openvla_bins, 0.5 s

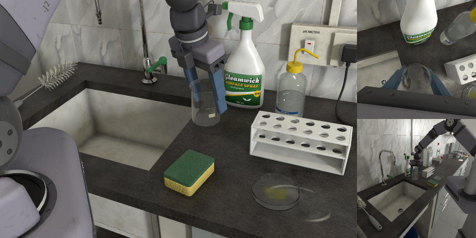R 73 -43 854, 24 73 64, 63 38 -68, 73. Camera 1346, -6 -85 -53

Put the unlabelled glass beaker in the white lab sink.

127 116 121 128 128 128 126
